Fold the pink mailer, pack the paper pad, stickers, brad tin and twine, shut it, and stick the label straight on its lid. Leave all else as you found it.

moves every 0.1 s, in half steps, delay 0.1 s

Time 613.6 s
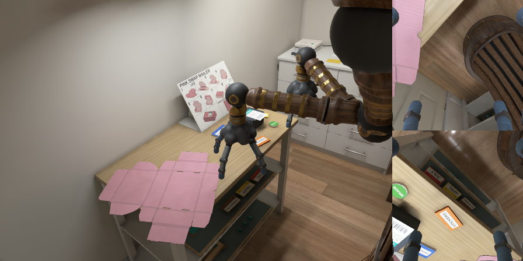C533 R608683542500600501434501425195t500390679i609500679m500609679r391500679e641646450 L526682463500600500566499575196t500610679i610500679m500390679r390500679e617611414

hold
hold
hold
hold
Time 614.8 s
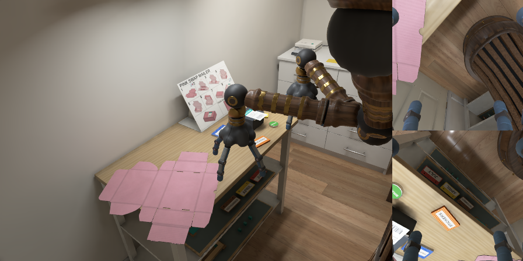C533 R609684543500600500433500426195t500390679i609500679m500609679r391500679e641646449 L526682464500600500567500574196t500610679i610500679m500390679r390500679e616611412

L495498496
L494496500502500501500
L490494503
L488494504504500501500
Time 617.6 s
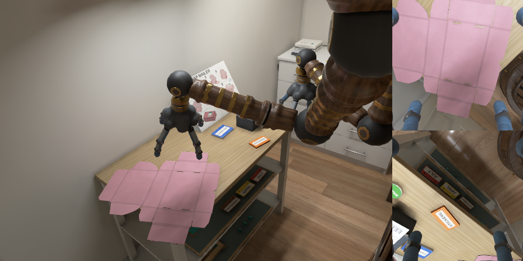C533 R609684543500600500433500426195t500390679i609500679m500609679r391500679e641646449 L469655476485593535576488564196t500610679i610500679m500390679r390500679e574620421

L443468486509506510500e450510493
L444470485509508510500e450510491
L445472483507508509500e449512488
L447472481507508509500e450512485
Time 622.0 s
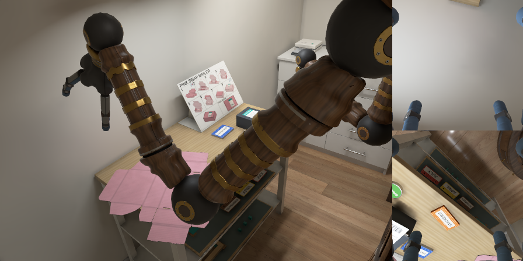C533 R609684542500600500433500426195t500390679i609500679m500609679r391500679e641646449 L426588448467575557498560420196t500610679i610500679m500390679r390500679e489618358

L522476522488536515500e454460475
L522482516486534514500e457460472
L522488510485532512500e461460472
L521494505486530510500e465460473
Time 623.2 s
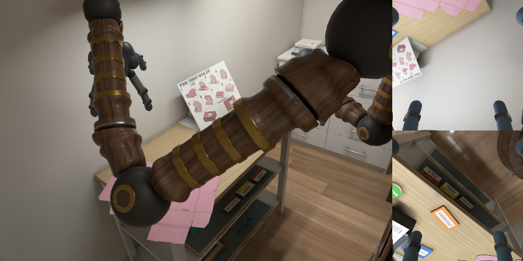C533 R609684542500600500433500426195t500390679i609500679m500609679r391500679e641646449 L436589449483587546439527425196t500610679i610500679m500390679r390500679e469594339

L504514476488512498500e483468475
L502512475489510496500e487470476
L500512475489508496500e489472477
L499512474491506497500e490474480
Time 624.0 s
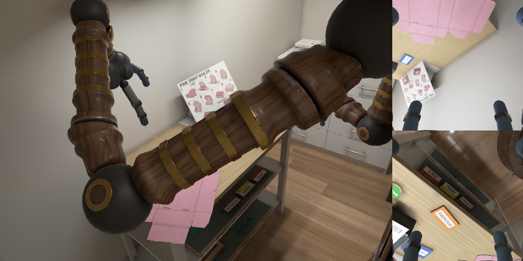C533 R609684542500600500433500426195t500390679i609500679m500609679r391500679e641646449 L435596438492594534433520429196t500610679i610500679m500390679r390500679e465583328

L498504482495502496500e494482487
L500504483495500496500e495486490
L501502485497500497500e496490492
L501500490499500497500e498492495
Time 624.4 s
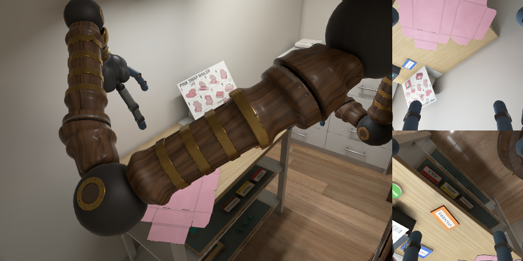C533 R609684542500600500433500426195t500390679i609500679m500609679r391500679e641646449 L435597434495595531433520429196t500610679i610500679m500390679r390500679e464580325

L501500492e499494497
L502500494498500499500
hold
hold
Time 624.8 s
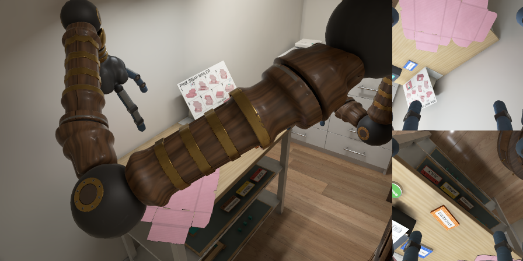C533 R609684542500600500433500426195t500390679i609500679m500609679r391500679e641646449 L434597433496595530433520429196t500610679i610500679m500390679r390500679e464580324

hold
hold
L504496499
L507494498
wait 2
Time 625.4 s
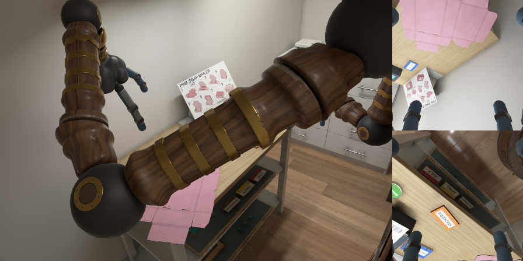C533 R609684542500600500433500426195t500390679i609500679m500609679r391500679e641646449 L435597433496595530433520429196t500610679i610500679m500390679r390500679e464579324

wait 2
R497498501
R490496505501500503500
R480494508
R471492511501498504500
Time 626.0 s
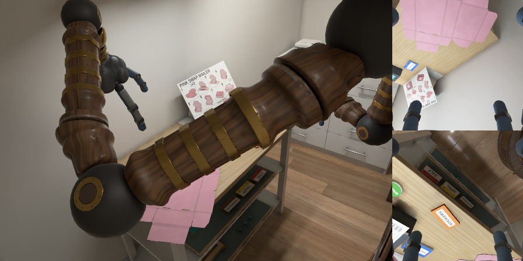C533 R607683543499600500433500426195t500390679i609500679m500609679r391500679e640646450 L435597433496595530433520429196t500610679i610500679m500390679r390500679e464579324

R461488514502496507500
R452484517504498508500
R441482517503498510500
R432478519502496511500
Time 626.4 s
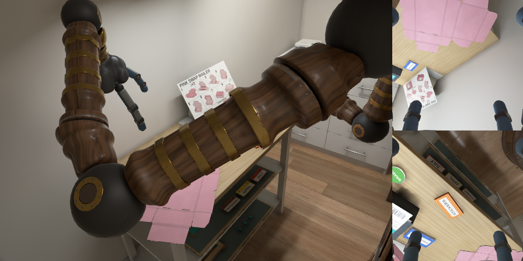C533 R597681546495600502434498424195t500390679i609500679m500609679r391500679e637645455 L435597433496595530433520429196t500610679i610500679m500390679r390500679e464579324

R427474521502496511500
R419470520504496512500
R413466518504496512500e477490543
R407462518504496514500e477488547
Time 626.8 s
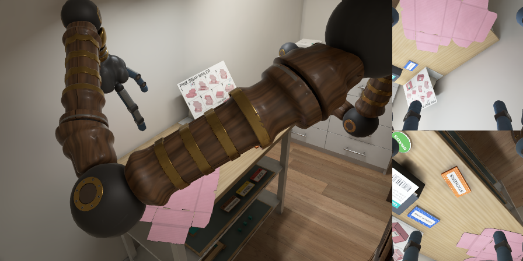C533 R579675551487599504437494422195t500390679i609500679m500609679r391500679e631643463 L435597433496595530433520429196t500610679i610500679m500390679r390500679e464579324

R403456517503496516500e472484550
R398452513503494516500e468480550
R395448510501494515500e464478553
R392446505501494515500e462476554
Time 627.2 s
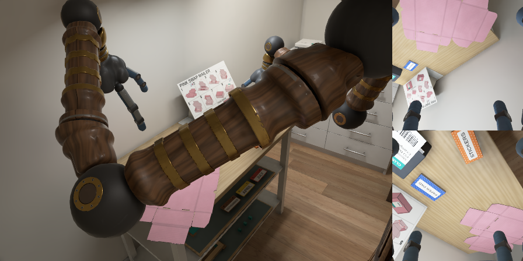C533 R556665554477597505441490420195t500390679i609500679m500609679r391500679e625639473 L435597433496595530433520429196t500610679i610500679m500390679r390500679e464579324

R389442501501492515500e462472554
R391438498501492515500e461468556
R393436492500494513500e461466556
R395436486500494513500e461464556
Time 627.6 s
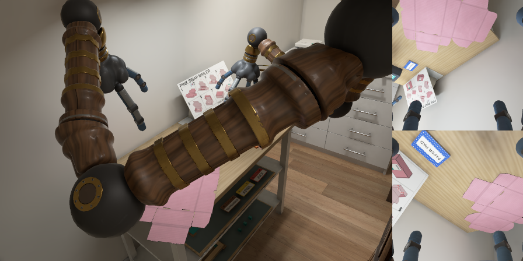C533 R531653554468595504446485417195t500390679i609500679m500609679r391500679e616633485 L435597433496595530433520429196t500610679i610500679m500390679r390500679e464580324

R398434483500494513500e462460554
R403434481499494510500e462456554
R407434476497494509500e460452554
R412436473497494508500e461450552
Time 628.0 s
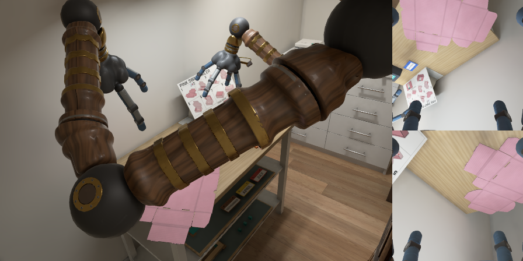C533 R508639550462592501451481415195t500390679i609500679m500609679r391500679e608624497 L435597433496595530433520429196t500610679i610500679m500390679r390500679e464580323

R417438471497496508500e463448551
R424442469498496506500e464446549
R430444469497496503500e464444547
R437448469497498503500e465440545
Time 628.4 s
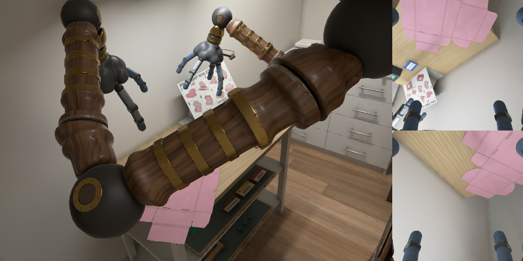C533 R489626544459591499454478414195t500390679i609500679m500609679r391500679e600612507 L435597433496595530433520429196t500610679i610500679m500390679r390500679e464580323

R443450469497500503500e468440542
R449454471496500501500e468440537
R454458473496500499500e468438536
R460460475496502499500e472438532
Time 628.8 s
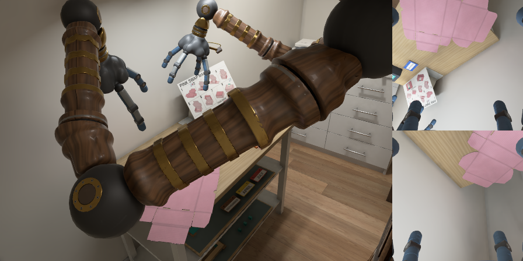C533 R476616537459591496454476414195t500390679i609500679m500609679r391500679e593599515 L435597433496595530433520429196t500610679i610500679m500390679r390500679e464580323

R465462479499504497500e473440529
R470466483499504497500e474440527
R474468484497504497500e477440524
R479472488497506497500e478442522
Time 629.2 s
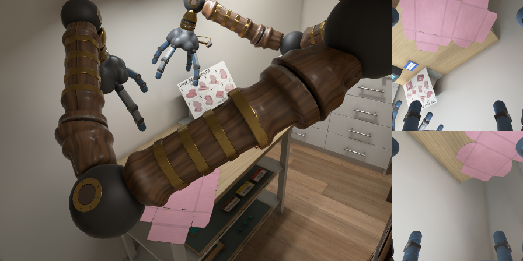C533 R468609533462592496451477416195t500390679i609500679m500609679r391500679e588587522 L435597433496595530433520429196t500610679i610500679m500390679r390500679e464579323

R482474490499506497500e479446518
R486476493499506496500e480448514
R487476495499508496500e479448512
R489478496499508497500e481452510
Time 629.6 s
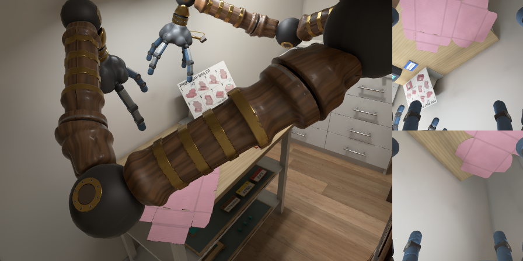C533 R463604531465594498446478419195t500390679i609500679m500609679r391500679e585576525 L435597433496595530433520429196t500610679i610500679m500390679r390500679e464579323

R492480499499506497500e484456509
R496482501499506497500e485460507
R497484501501506498500e485464505
R497484501501506498500e487468502
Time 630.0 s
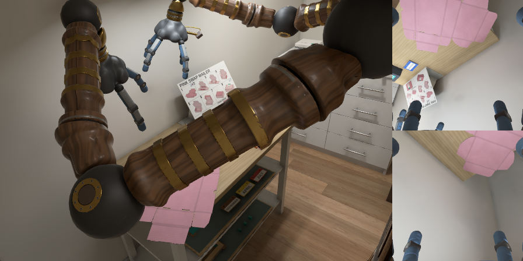C533 R461600531467595499441479422195t500390679i609500679m500609679r391500679e583567528 L435597433496595530433520429196t500610679i610500679m500390679r390500679e464580323

R497486501501506498500e487472500
R499488502501504498500e487474500
R501490503500504500500e489480500
Re492486499
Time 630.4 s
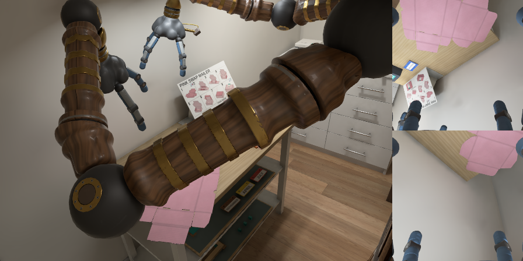C533 R460598531469595501437480425195t500390679i609500679m500609679r391500679e582562529 L435597433496595530433520429196t500610679i610500679m500390679r390500679e464580323

R504494501500502500500
hold
hold
hold
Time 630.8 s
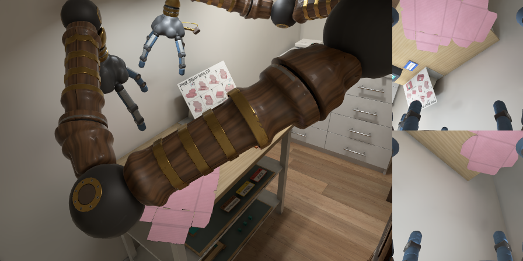C533 R460597531469595501436480425195t500390679i609500679m500609679r391500679e582562529 L435597433496595530433520429196t500610679i610500679m500390679r390500679e464579323

hold
hold
R506498500
R507498498
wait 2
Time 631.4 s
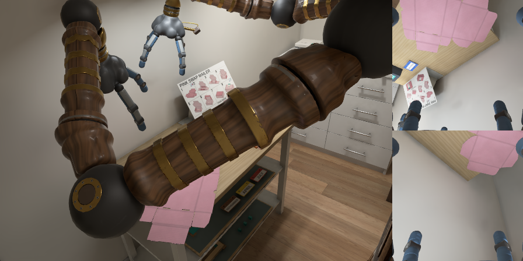C533 R460597531469595501436480425195t500390679i609500679m500609679r391500679e582562529 L435597433496595530433520429196t500610679i610500679m500390679r390500679e464579323

hold
R504500499 L504502501
R504506499e492502497 L504508501e498506506
R504514501e492510497 L504514499e496514505
R504520501e492520497 L503520499e496522505
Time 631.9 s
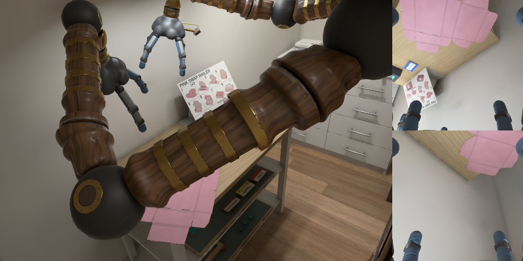C533 R460599531469595501436480425195t500390679i609500679m500609679r391500679e582563529 L435599433496595530433520429196t500610679i610500679m500390679r390500679e464581323

R504526499e493528495 L502526501e497530508
R504534499e493534495 L504534501e497536508
R504542499e493540495 L504540499e498540506
R504548499e493544495 L504546499e501544504
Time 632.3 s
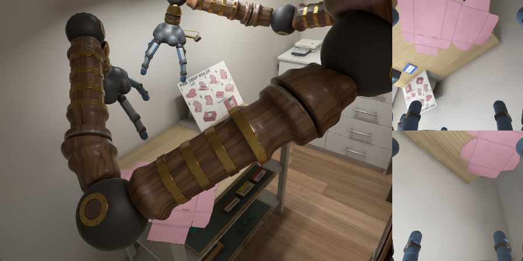C533 R460607531469595501436480425195t500390679i609500679m500609679r391500679e582571529 L435607433496595530433520429196t500610679i610500679m500390679r390500679e464589323

R504548499e494544494 L504548499e502546505
R504540501e493538495 L504540499e500540506
R504534501e491534495 L504534501e497536508
R504534499e491534495 L504534501e497536508
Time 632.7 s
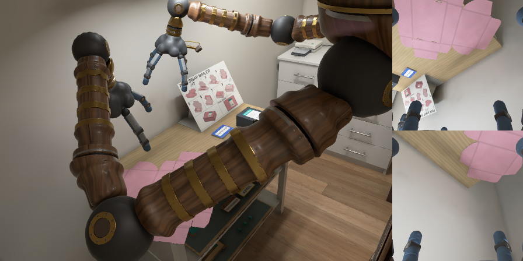C533 R460617531469595501436480425195t500390679i609500679m500609679r391500679e582580529 L435617433496595530433520429196t500610679i610500679m500390679r390500679e465598323

R504534499e491534495 L504534499e498536506
R504532499e492532497 L503532499e496534505
R504536499e492536497 L503534499e496536505
R504540499e491540495 L504540501e498540506
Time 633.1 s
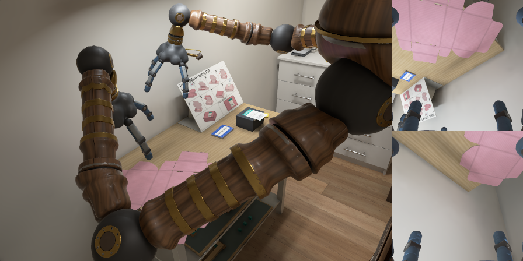C533 R460625531469595501436480425195t500390679i609500679m500609679r391500679e582589529 L435625433496595531433520429196t500610679i610500679m500390679r390500679e464607323

R502538501e491538495 L504538501e498540506
R502540501e491538495 L504540499e498542506
R504540499e493540495 L504538499e498542506
R504536499e493538495 L504536501e498538506
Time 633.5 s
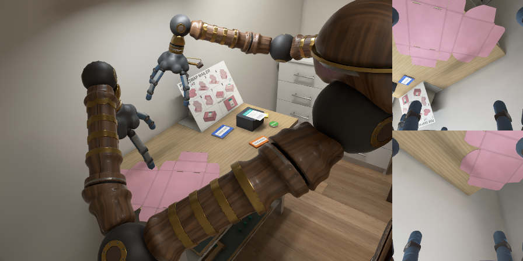C533 R460634531469595501436480425195t500390679i609500679m500609679r391500679e582598529 L435634433496595531433520429196t500610679i610500679m500390679r390500679e465616323

R504534499e493534495 L502534501e498536506
R504534499e493534495 L503532499e498536506
R504534499e493534495 L504534499e498536506
R504534501e493534495 L504536501e498536506
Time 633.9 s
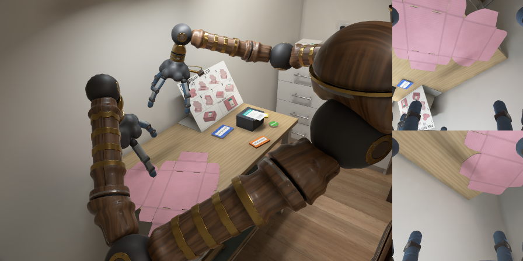C533 R460642531469595501436480425195t500390679i609500679m500609679r391500679e582606529 L435642433496595531433520429196t500610679i610500679m500390679r390500679e465624323

R504534501e493534495 L504534501e498534506
R503534499e493534495 L504532499e498534506
R503532499e492532497 L504530499e496534505
R504536499e492536497 L503536499e496538505
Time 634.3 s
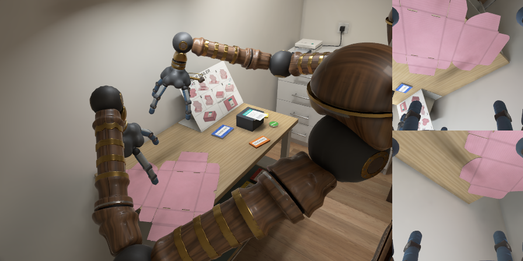C533 R460650531469595501436480425195t500390679i609500679m500609679r391500679e582614529 L435650433496595530433520429196t500610679i610500679m500390679r390500679e465632323

R504540501e493540495 L502540501e498542506
R503538499e493540495 L502538501e498540506
R503538499e493538495 L504538501e498540506
R504540499e493540495 L504540499e498542506
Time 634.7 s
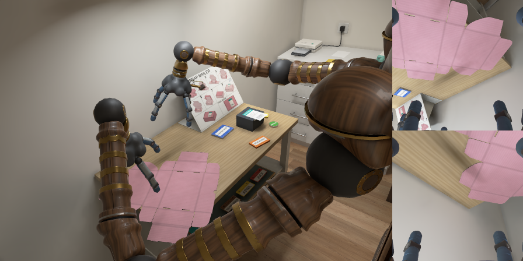C533 R460659531469595501436480425195t500390679i609500679m500609679r391500679e582623529 L435659433496595531433520429196t500610679i610500679m500390679r390500679e464641323

R504540499e493540495 L504540499e498542506
R504540501e493540495 L503540499e499542504
R504538501e493538495 L502538501e498540506
R504538499e493538495 L502538501e498540506
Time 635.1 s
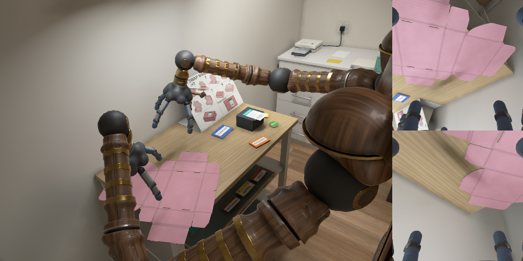C533 R460668531469595501436480425195t500390679i609500679m500609679r391500679e582632529 L435668433496595531433520429196t500610679i610500679m500390679r390500679e465650323

R503538499e493538495 L504536501e498538506
R503536499e493536495 L504536499e499538504
R503534499e493534495 L504534499e498536506
R504534499e493534495 L503534499e498536506
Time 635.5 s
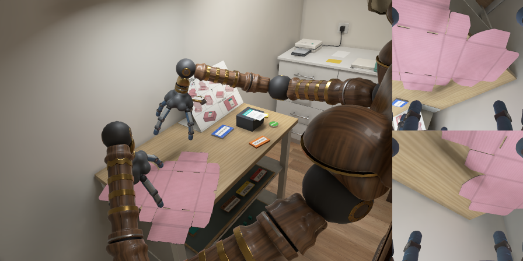C533 R460677531469595501436480425195t500390679i609500679m500609679r391500679e582640529 L435677433496595530433520429196t500610679i610500679m500390679r390500679e465658323

R504534501e493534495 L502532501e498536506
R504530501e492532497 L502530501e496534505
R503526499e492530497 L504526501e494532506
R503520499e492524497 L504518499e494524506
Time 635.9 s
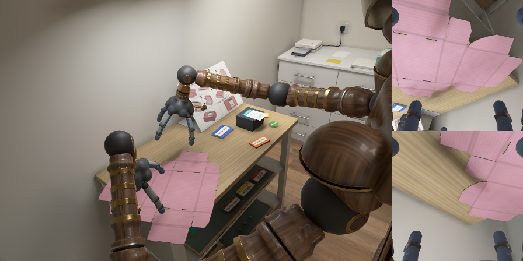C533 R460684531469595501436480425195t500390679i609500679m500609679r391500679e582648529 L435684433496595531433520429196t500610679i610500679m500390679r390500679e464666323

R504512499e493514495 L504510499e496514505
hold
R504500499
L502500501
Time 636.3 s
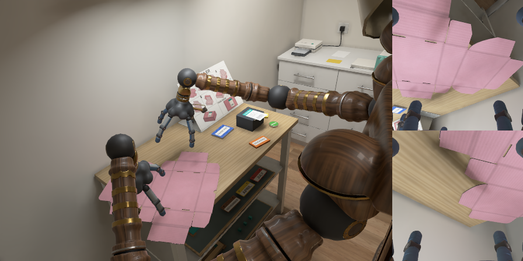C533 R460685531469595501436480425195t500390679i609500679m500609679r391500679e582650529 L435685433496595531433520429196t500610679i610500679m500390679r390500679e464667323

hold
hold
E501500
E515496
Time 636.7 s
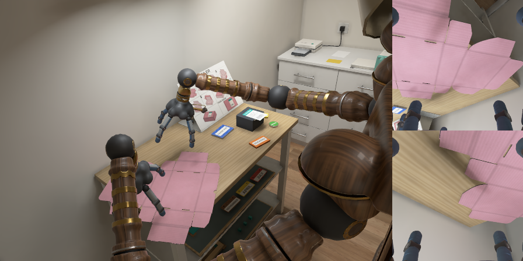C533 R460685531469595501436480425195t500390679i609500679m500609679r391500679e582650529 L435685433496595530433520429196t500610679i610500679m500390679r390500679e464668324

E542489
E573480
E594475
E594475
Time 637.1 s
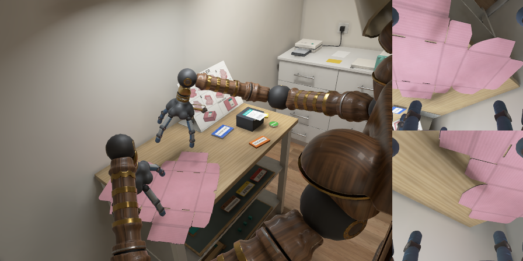C533 R460685531469595501436480425195t500390679i609500679m500609679r391500679e582650529 L435685433496595530433520429196t500610679i610500679m500390679r390500679e464668323

E572481
hold
hold
hold
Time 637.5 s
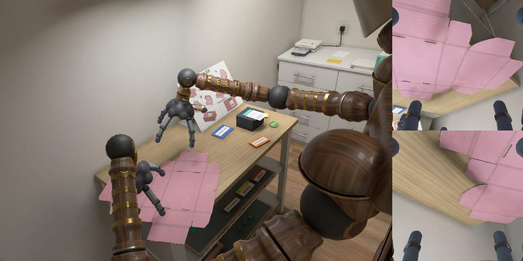C533 R460685531469595501436480425195t500390679i609500679m500609679r391500679e582650529 L435685433496595530433520429196t500610679i610500679m500390679r390500679e464668323

hold
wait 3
Lt500493503i496500502m500504502r504500502
Lt500459512i478498509m500522509r522499509
Lt500420509i451497512m499549512r549498512
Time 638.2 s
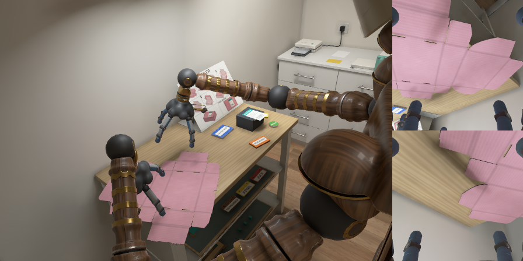C533 R460686531469595501436480425195t500390679i609500679m500609679r391500679e582650529 L435685433496595530433520429194t500606681i608500680m500392680r392500680e464668323

Lt500393491i436495509m499564509r564497509
Lt500400468i445496503m499555504r555497504
Lt500438471i467498500
Li487499499m500514499r514499499
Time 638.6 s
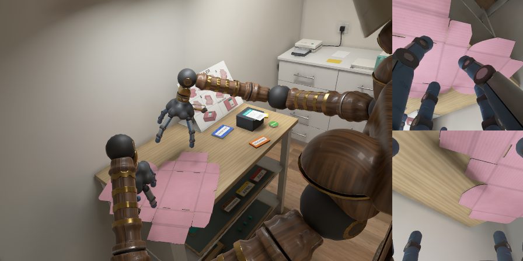C533 R460686531469595501436480425195t500390679i609500679m500609679r391500679e582650529 L435685433496595530433520429012t500486671i545495691m499454691r454497691e464668324

Lt500492494i491500499m500510498r510500498
Li493500499m500506499
Rt500507503i497500502m500496502r504500502 Lt500497497m500504499
Rt500540512i482501507m500482507r518501507 Lt500498499
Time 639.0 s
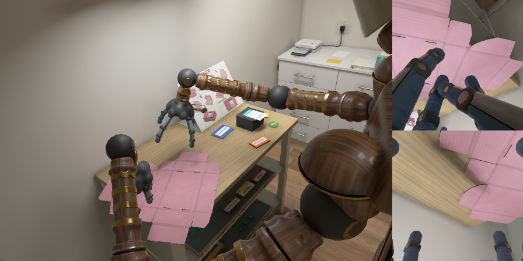C533 R460686531469595501436480425195t500391679i609500679m500609679r391500679e582650529 L435685433496595530433520429000t500473661i534495690m499464690r467496690e464668323

Rt500579509i455503512m499456512r544502512 Lt500497498m500504499r501500500
Rt500607491i429505508m499433509r567503509 Lt500498498m500503500
Rt500601469i446504505m499444505 Lt500501500m500503500
Rt500563471m500467500r533502500 Lt500499499m500504499
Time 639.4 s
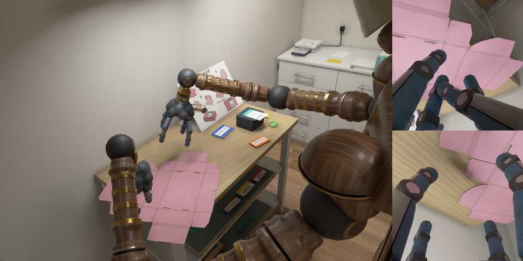C533 R460686531469595501436480425056t500484685i559504691m499560691r440502691e582650529 L435685433496595530433520429000t500473661i532495690m499463691r468496689e464668323

R503498500t500527482i491501500m500489500r511501500 Lt500497497m500504499
Rt500509493i490500499m500490499r508500499 Lt500499499
Ri491500499r509500499 Lt500497498m500504499
R497516508t500501499m500493499 L497518500t500499499m500503499e498492491
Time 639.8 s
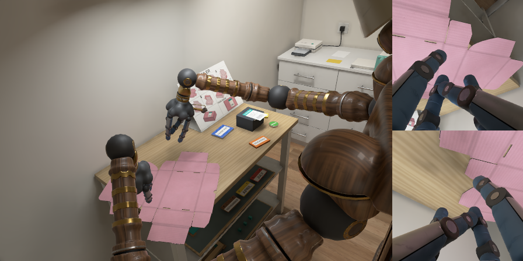C533 R460686531469595501436480425000t500528660i538505691m499539691r462503691e582650529 L435685433496595530433520429000t500473661i532495690m499464690r468496689e464668323

R486550523m500496499 L486552496e503494479
R477576534t500502498 L478574493t500497497e512516481
R474580537 L476582494t500498498m500502500e519534491
R477578534m500495499 L478580496t500499499
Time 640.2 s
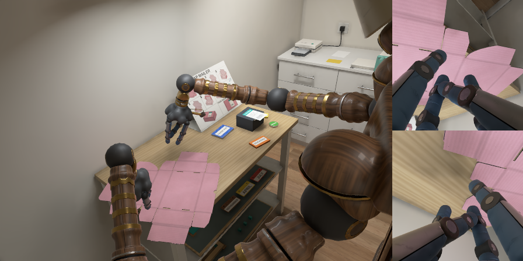C533 R456697536469595501436480425000t500528660i532505690m499537691r468503690e579653526 L431698432496595530433520429000t500473661i532495690m499465690r468496689e466670319

R481576530 L483572496m500502500
R490568522 L493564498m500504499
R501556510m500496499 L503552500t500499499
R507538502t500501498 L506534500
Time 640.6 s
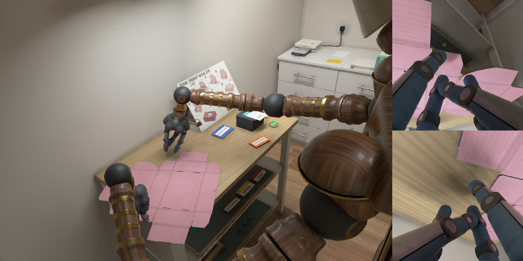C533 R452713542470595501436480425000t500528660i532505690m499537691r468503690e576658522 L427714432496595530433520429000t500473661i532495690m499465690r468496689e471678319

R506516500
R503508500500500500500t500501499i503499500 Lt500499499
Rt500500499i503498500 L501498501
R501506501 Lt500496497
